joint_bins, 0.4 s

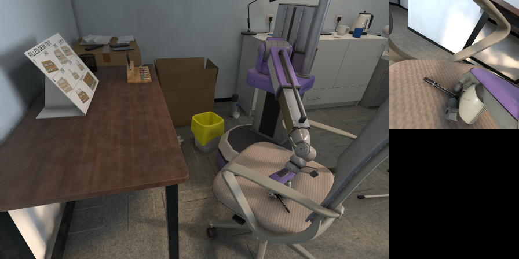R joints -45 68 214 138 55 -78, 628 446 466, 11 17 -98, 85 -52 1, 5, tips 17 31 104, 18 65 105, 6 37 87, -9 32 78, -18 33 70. Torso joints 423. Base. Camera 1380 673 1229, -61 -60 -52, -71 70 3

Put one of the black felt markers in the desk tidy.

128 128 128 128 128 128 0 128 130 128 129 124 128 128 128 128 128 128 128 128 128 128 128 128 128 128
